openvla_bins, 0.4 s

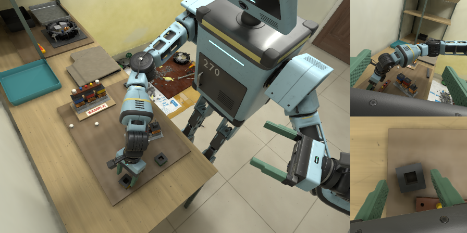R -198 246 810, -31 77 56, -79 -53 30, 66. L 211 63 479, -86 -42 28, 51 -66 55, 110. Base. Camera 1709, 10 -58 -81

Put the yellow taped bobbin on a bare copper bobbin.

124 144 149 128 128 128 152 128 128 128 128 128 128 255 128 128 128
